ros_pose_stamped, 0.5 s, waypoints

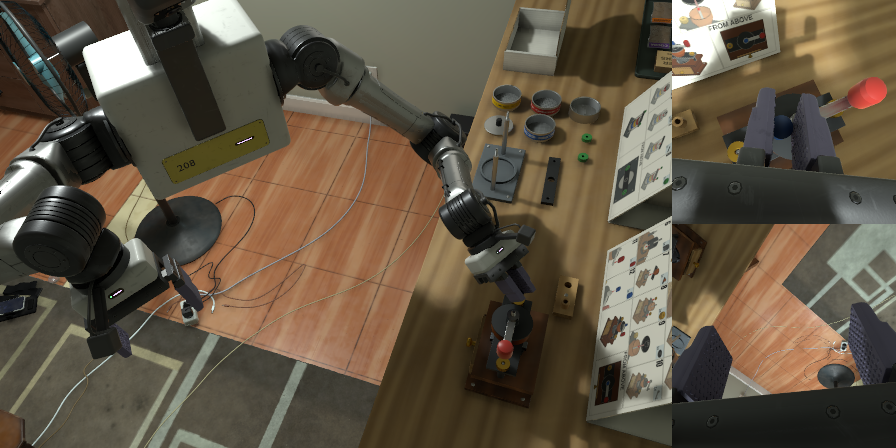R 521 -168 587, 18 19 -96, 4 -98 -18, 94. L 555 388 242, 80 18 -57, 22 -98 -1, 17. Camera 981 -41 1202, -60 17 -78, 42 90 -14
right_pose: {position: {x: 0.5214, y: -0.1682, z: 0.5871}, orientation: {x: -0.991, y: -0.011, z: -0.094, w: 0.094}}
right_gripper: {position: 0.0940}
left_pose: {position: {x: 0.5549, y: 0.3881, z: 0.2421}, orientation: {x: -0.881, y: -0.097, z: -0.461, w: 0.054}}
left_gripper: {position: 0.0171}

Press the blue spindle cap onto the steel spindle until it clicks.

right_pose: {position: {x: 0.5215, y: -0.1682, z: 0.5872}, orientation: {x: -0.991, y: -0.011, z: -0.094, w: 0.094}}
left_pose: {position: {x: 0.5722, y: 0.3683, z: 0.2337}, orientation: {x: -0.880, y: -0.097, z: -0.461, w: 0.054}}
left_gripper: {position: 0.0000}
